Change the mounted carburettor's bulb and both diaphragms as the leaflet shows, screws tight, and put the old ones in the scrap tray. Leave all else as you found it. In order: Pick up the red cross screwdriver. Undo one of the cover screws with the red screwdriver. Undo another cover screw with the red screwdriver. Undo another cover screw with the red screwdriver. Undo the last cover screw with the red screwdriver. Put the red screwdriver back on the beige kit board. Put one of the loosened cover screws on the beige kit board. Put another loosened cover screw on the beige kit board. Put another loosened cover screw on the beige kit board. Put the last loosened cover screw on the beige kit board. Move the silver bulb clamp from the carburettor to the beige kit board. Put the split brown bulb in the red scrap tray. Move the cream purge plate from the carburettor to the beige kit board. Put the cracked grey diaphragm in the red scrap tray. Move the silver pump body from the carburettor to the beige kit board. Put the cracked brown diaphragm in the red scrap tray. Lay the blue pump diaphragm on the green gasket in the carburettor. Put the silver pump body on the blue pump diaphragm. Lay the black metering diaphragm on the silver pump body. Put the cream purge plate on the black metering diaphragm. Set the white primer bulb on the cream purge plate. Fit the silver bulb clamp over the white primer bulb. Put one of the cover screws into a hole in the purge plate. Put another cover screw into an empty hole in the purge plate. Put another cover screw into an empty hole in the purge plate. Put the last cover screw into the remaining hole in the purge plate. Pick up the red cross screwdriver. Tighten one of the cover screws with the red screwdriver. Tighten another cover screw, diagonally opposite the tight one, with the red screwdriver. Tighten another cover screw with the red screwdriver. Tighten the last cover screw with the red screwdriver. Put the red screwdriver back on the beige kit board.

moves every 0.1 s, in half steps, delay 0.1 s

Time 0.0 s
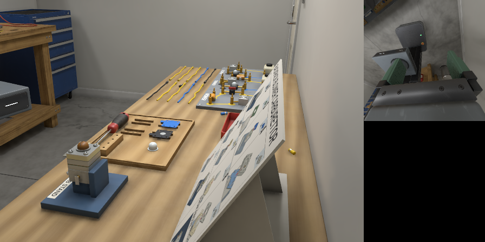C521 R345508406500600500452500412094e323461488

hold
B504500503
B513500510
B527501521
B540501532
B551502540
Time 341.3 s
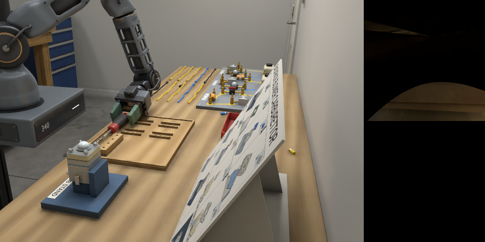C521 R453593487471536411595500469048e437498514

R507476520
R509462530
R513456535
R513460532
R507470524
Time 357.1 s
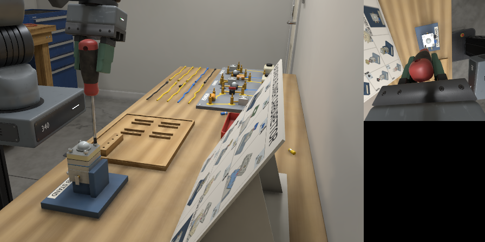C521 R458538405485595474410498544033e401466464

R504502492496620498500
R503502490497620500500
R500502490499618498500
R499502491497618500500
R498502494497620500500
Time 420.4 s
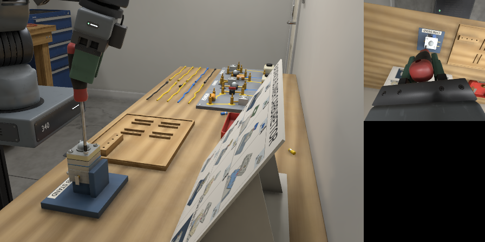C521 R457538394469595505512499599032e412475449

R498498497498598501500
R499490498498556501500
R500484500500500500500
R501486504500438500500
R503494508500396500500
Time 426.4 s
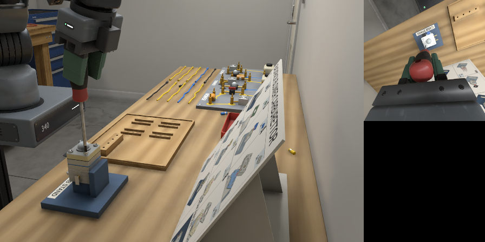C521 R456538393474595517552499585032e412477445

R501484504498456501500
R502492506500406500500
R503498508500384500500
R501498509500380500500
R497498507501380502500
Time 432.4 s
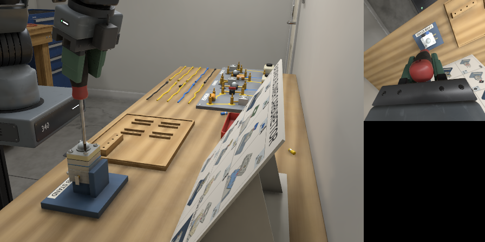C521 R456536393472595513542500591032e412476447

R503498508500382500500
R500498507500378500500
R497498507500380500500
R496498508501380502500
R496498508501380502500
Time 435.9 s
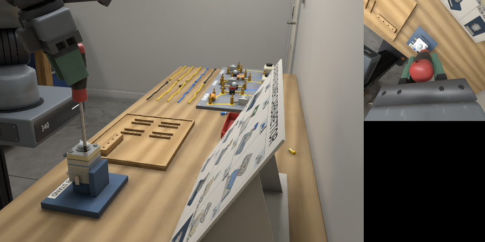C521 R453538394531594512544497410032e394466456

R501504509504618502500
R503504508504616502500
R505504507504610502500
R505504507503602500500
R506504505503598500500
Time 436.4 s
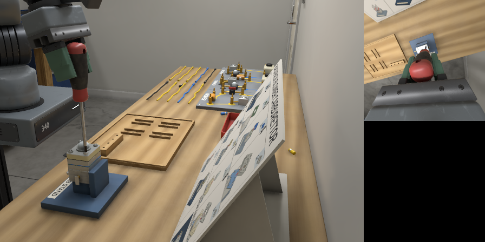C521 R453538395527594481446498416032e390462467

R508504504503598500500
R510504503503598500500
R508504501502600499500
R508504501503606498500
R509504499502612499500
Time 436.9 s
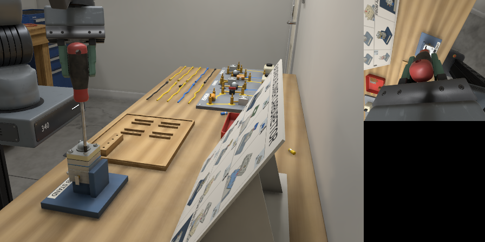C521 R455538396502595468400499491032e395463466

R509504496500616497500
R507504493500618497500
R507504493500616497500
R506504491499618498500
R503504490499618498500
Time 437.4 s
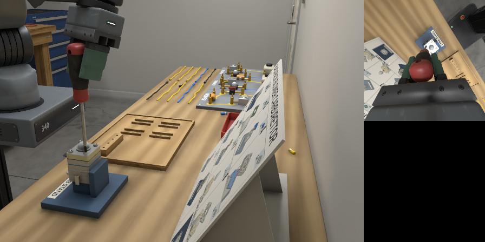C521 R457538395473595483444499583032e407470456

R502504489499618498500
R500504490497618500500
R497504492498618501500
R497502495498610501500
R498494497498572501500
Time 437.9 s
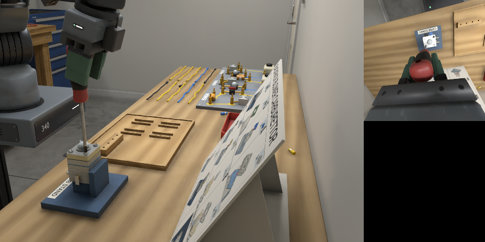C521 R456538393472595515544499590032e412477446

R500484500498518501500
R501484504498456501500
R502492506500406500500
R503498508500382500500
R501498509500378500500
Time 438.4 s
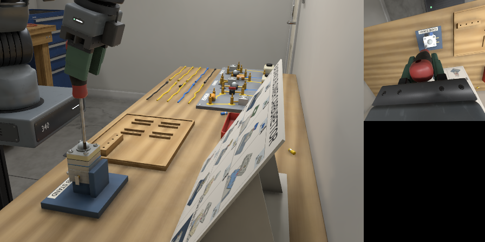C521 R457536394469595500501500600032e411474450

R496498508500380500500
R496498508500378500500
R495498506501378502500
R495498506501378502500
R492500503500380500500
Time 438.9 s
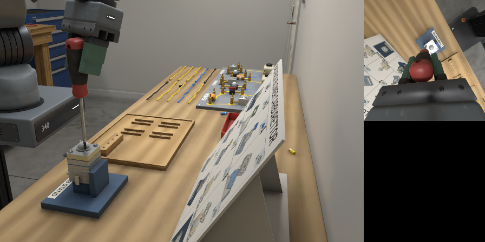C521 R456536396485595472411500546032e401466462

R491500501500380500500
R493498500500384500500
R494498499501392502500
R493498497500394500500
R494500495500396500500
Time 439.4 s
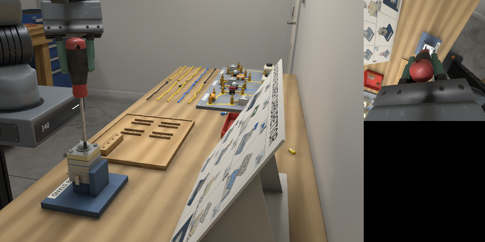C521 R454536396517595473414500448032e390462468

R494500495500396500500
R498500494498396501500
R498500494498394501500
R498500494500388500500
R499500491500380500500
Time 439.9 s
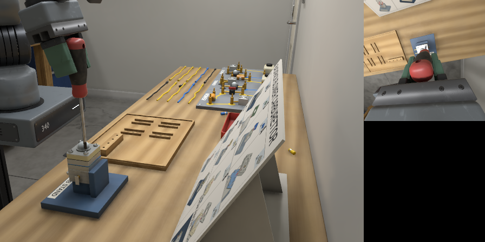C521 R453536394532595497492500400032e391464462

R501500492500378500500
R504500492500376500500
R505500494499378498500
R505500494499386498500
R503502498500416500500
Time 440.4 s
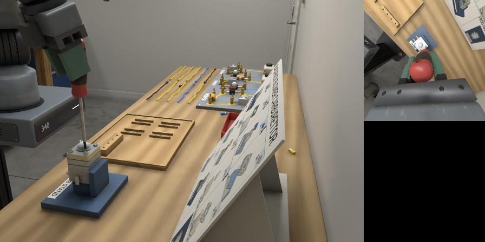C521 R454536392518595527585499447032e400470448

R503506500500448500500
R500512500500478500500
R500514500500500500500
R498510501500528500500
R497504502500550500500
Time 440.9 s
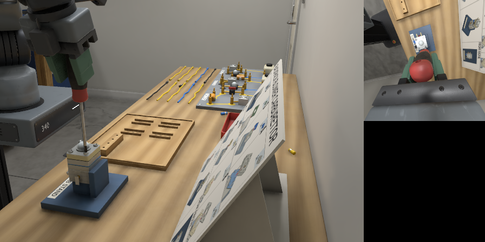C521 R454538392513595529592499461032e401472446

R497502502500538500500
hold
hold
R498504504500548500500
R493504507498596501500
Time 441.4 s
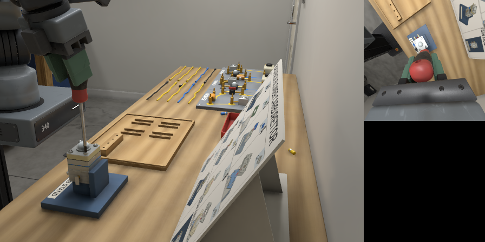C521 R453538393521595524578499437032e398470450

R492504510498618501500
R497504510502618503500
R501504509504618502500
R501504509504618502500
R504504509503610500500
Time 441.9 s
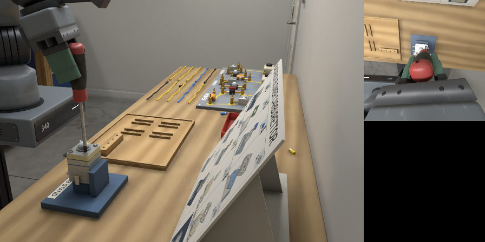C521 R453538395532594492481498402032e391463464

R505504507503602500500
R506504505503598500500
R508504504503598500500
R510504503503598500500
R508504501503602498500
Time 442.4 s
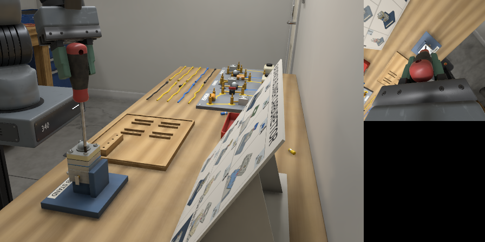C521 R454538396514595470411499454032e392463468

R510504500502606499500
R510504498502612499500
R509504496502614499500
R507504493500618497500
R507504493499618498500
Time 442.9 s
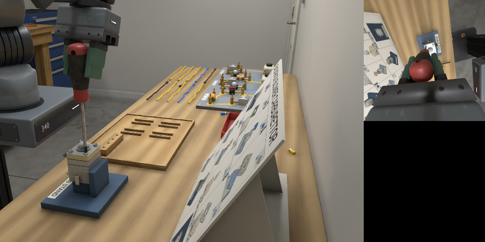C521 R456538396483595474414499552032e402467461

R504504492499618498500
R503504490499618498500
R500504490497618500500
R500504490497618500500
R497504492497618500500
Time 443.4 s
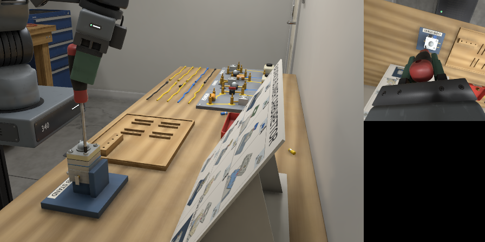C521 R457538394469595503505498600032e412475449

R497502495497608500500
R499494498498572501500
R500484500498520501500
R502484503498456501500
R502492506500406500500
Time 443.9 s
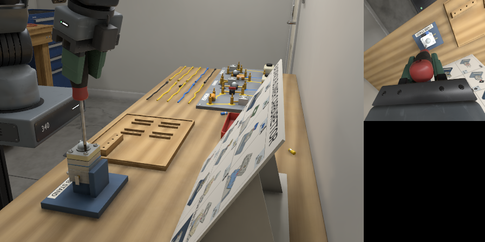C521 R456536393472595514543499590032e412477446

R501498509500382500500
R500498510500378500500
R499498508500378500500
R497500507500378500500
R495498506500378500500
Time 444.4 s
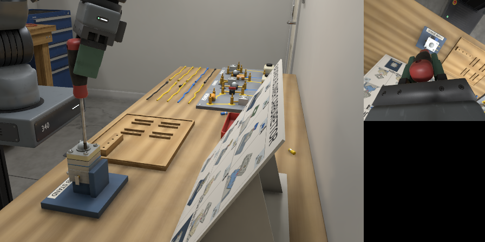C521 R456536395475595481439500579032e406469458

R493498505500380500500
R492498503501380502500
R491500501501380502500
R493498500500386500500
R493498500500390500500
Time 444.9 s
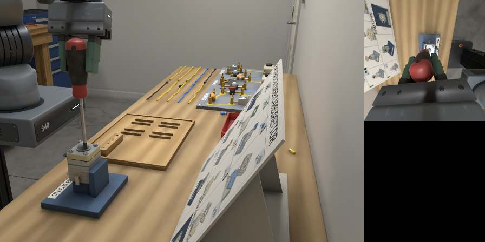C521 R454536396505595469401500484032e393463467

R493500497500396500500
R494500495500396500500
R495500493500398500500
R497498495498396501500
R498500494498394501500
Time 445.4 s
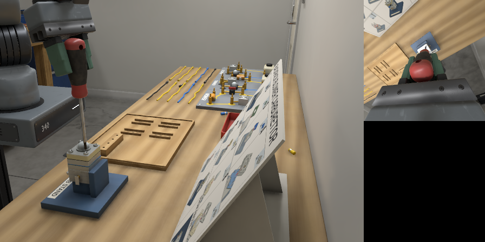C521 R453536395529595485455500411032e390463466

R500500493500388500500
R499500491500380500500
R501500492500376500500
R503500493499378498500
R505500494499380498500
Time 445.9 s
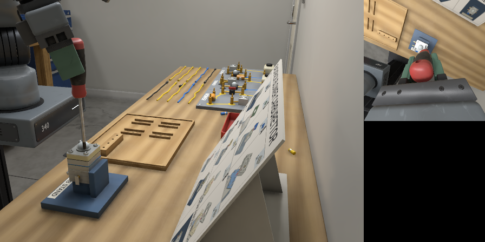C521 R453536393527595518556499417032e396467453

R505500494500386500500
R505504497500412500500
R503506500500448500500
R500510503
R500514500499500498500
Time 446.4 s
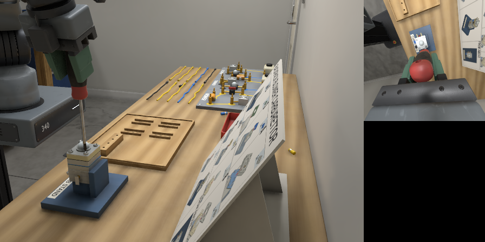C521 R454537392511595530595499469032e402472446

R499512498500528500500
R496504501500548500500
R497502502498540501500
hold
hold
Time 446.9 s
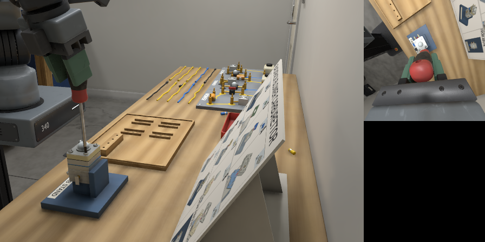C521 R454538393518595526584498446032e400470448

hold
R497504502500550500500
R493504507500598500500
R492504510500622500500
R497504510501620502500
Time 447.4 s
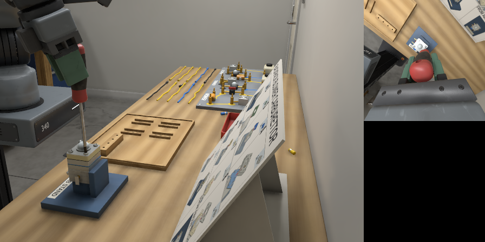C521 R453538394531594511542497409032e394466456

R501504509504616502500
R503504508504614502500
R505504507504608502500
R505504507503600500500
R506504505503598500500
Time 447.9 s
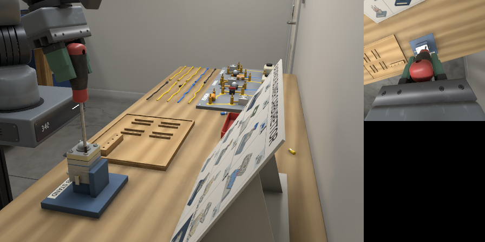C521 R453538395527594481446498416032e390462467

R508504504503596500500
R510504503502596499500
R508504501502602499500
R510504500503608498500
R508504497503614498500
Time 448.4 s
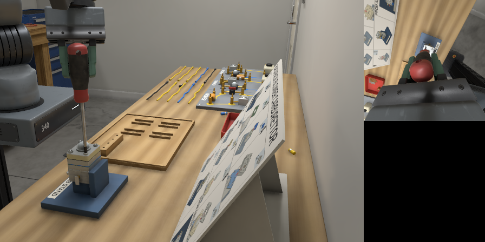C521 R455538396502595468400498490032e395463466

R506504498500618497500
R503504498499588498500
R502504499499542498500
hold
hold
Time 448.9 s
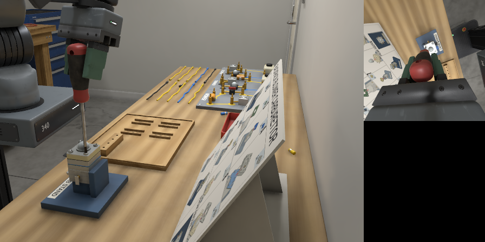C521 R456538396485595471412500547032e401466462

R499502498502494499500
R499500498502486499500
R500492500500488500500
R500482500501486502500
R497472500500450500500
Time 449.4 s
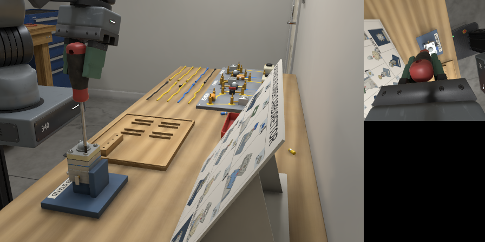C521 R456537396487595471408499539032e400465463

R493470500500410500500
R489478505500392500500
R489488508500392500500
R486494512500394500500
R484496516500396500500
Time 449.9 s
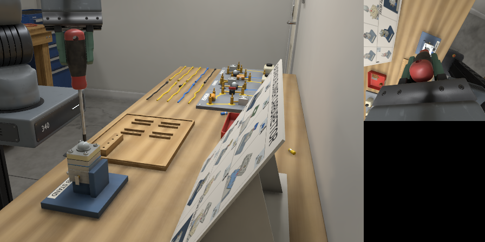C521 R453532398515595472412500453032e389462470

R482498520500396500500
R483498522498398501500
R483500522498396501500
R485502520498388501500
R487504516500382500500
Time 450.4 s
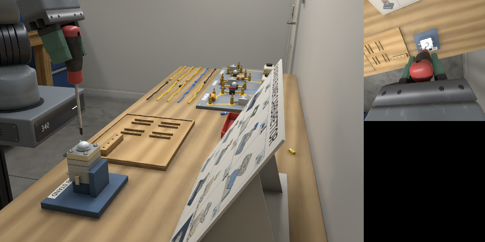C521 R448532403532595495487499401032e385461472

R494504509500380500500
R498506504500388500500
R502512499500410500500
R500516497500438500500
R502510499500468500500
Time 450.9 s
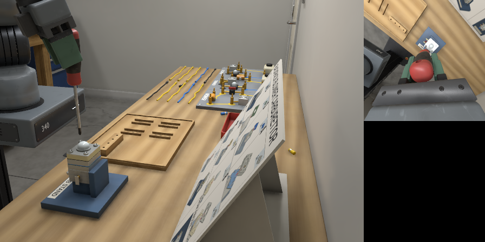C521 R448535404524595521568499427032e391464461

R500504500
hold
hold
hold
R500502500500498500500
R500508500
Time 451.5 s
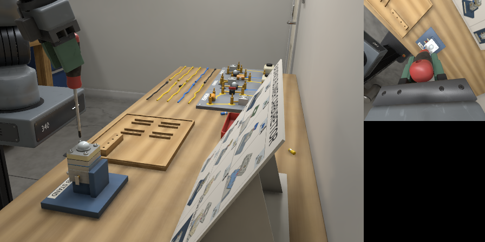C521 R448535404523595522571499430032e392464461

R502514499
R500514500500504500500
R498510501500522500500
R497504502500540500500
R498502504500550500500
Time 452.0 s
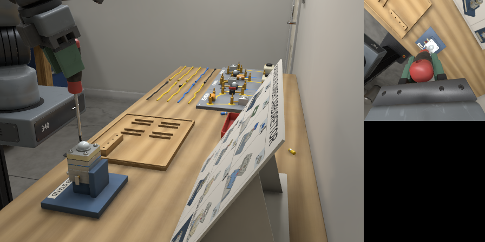C521 R448538404526594520564499423032e391464462

R500502503500556500500
R500502507500578500500
R498504511500600500500
R501504512500608500500
R501504509503606500500
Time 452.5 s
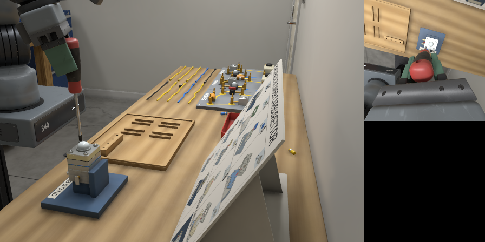C521 R447538406533594497499497400032e384461473

R505504507506602501500
R506504505503598500500
R506504505503594500500
R508504504503594498500
R507504503503594498500
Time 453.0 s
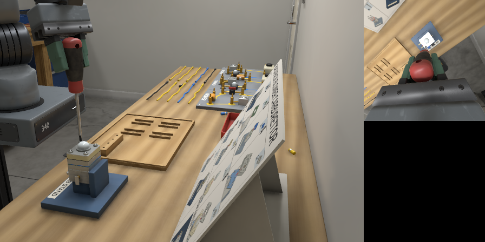C521 R448538407519594473421498438032e383461476

R508504501503598498500
R509504499503604498500
R510504498500610497500
R509504496500614497500
R507504493500612497500
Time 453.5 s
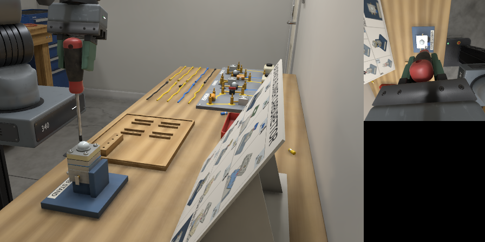C521 R450538407490594469404498527032e393462470

R506504491500612497500
R506504491499612498500
R503504490497614500500
R500504490496614498500
R498504490496614498500
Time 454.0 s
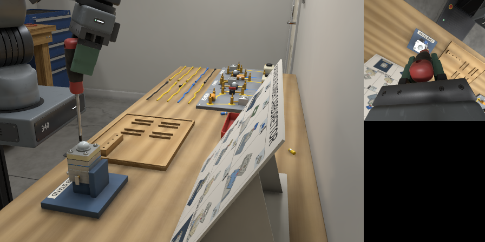C521 R451538405468595493473498596032e404468459

R497504492497612500500
R498502494497606500500
R498492497497568500500
R500484500500520500500
R501484504500454500500
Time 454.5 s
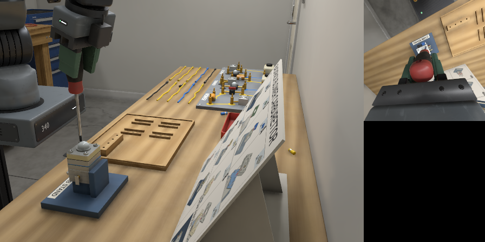C521 R451537404473595517551499586032e406470454

R502494506500406500500
R501498509500382500500
R499500508500380500500
R497498507500380500500
R497498507500378500500
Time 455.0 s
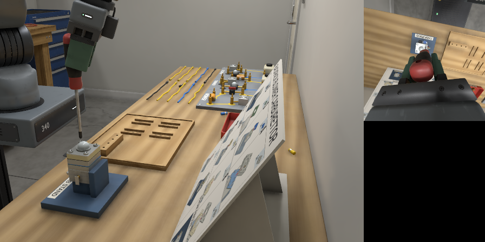C521 R451536406470595489466500594032e401466463

R495498506500380500500
R493500505500378500500
R492500503501378502500
R491498501501380502500
R493498500500388500500
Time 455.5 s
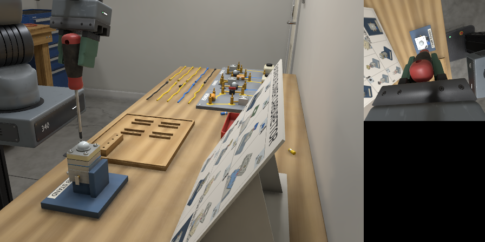C521 R449536407496595468401499512032e387461474

R492498499500394500500
R493500497500398500500
R495500496500402500500
R497500495498402501500
R497498495498400501500
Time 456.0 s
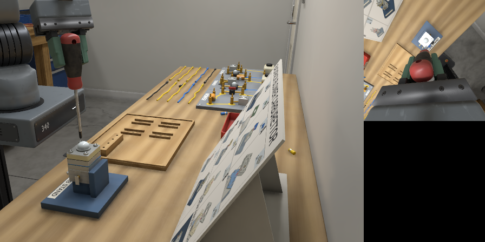C521 R448535407524595478431500427032e382461477

R498500494500398500500
R500500493500394500500
R499500491498384501500
R501500492498378501500
R503500493500378500500
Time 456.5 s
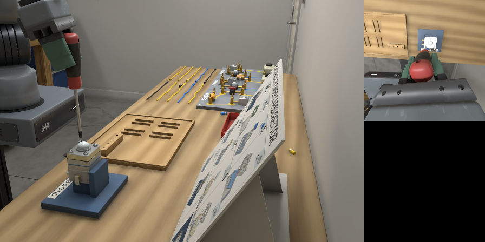C521 R447535405532595506522499403032e388462467

R505500494500378500500
R505500494500380500500
R505502497500404500500
R502504499502440499500
R500508500499472498500
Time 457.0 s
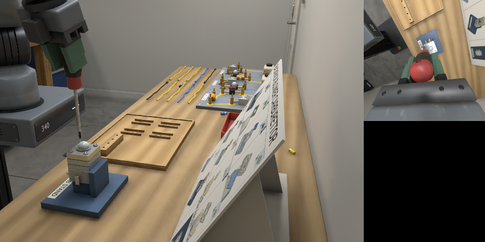C521 R449536403512595530593499464032e396467455

R500514500499492498500
R500514500500520500500
R498506501500546500500
R498502501500544500500
R498502501500524500500
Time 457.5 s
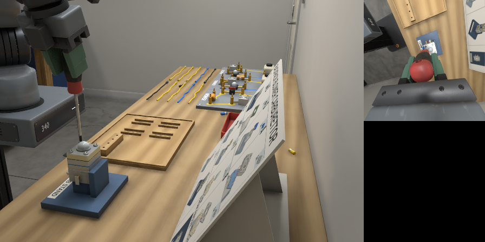C521 R448538403516595528588498453032e395466457

hold
hold
R496502505498548501500
R493504507498594501500
R492504510500616500500
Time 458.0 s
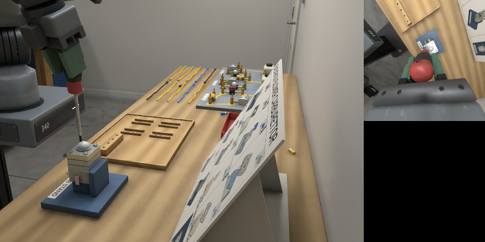C521 R448538404524595522572498431032e391464462

R497504510501618502500
R501504509502616503500
R501504509501612502500
R503504508503604500500
R505504507503598500500
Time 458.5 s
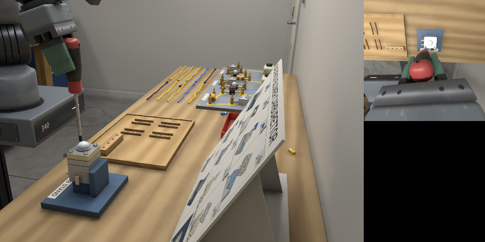C521 R447538406532594490477497403032e383461475

R506504505503596500500
R506504505502596499500
R508504504503596498500
R508504501503596498500
R510504500502600499500
